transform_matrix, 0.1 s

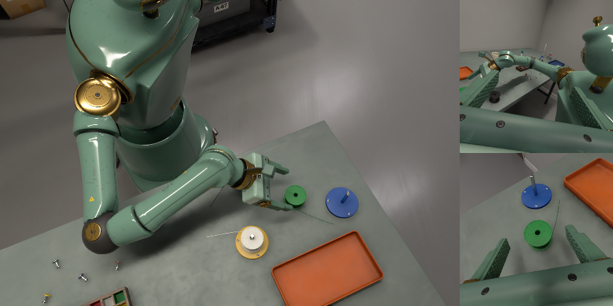R 635 -204 83, 68 33 -65, 45 -89 2, 86. L 405 131 354, -12 -99 -8, -99 11 5, 110. Camera 689 -535 908, -24 39 -89, 89 45 -4
right matrix: 0.571 0.453 0.684 0.635 0.307 -0.891 0.334 -0.204 0.761 0.019 -0.648 0.083; gripper: 0.086
left matrix: 0.039 -0.992 -0.116 0.405 -0.080 0.113 -0.990 0.131 0.996 0.048 -0.075 0.354; gripper: 0.110

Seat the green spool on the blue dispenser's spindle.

right matrix: 0.566 0.453 0.688 0.639 0.303 -0.891 0.337 -0.202 0.766 0.018 -0.642 0.077; gripper: 0.082
left matrix: 0.038 -0.992 -0.117 0.405 -0.080 0.113 -0.990 0.131 0.996 0.047 -0.075 0.354
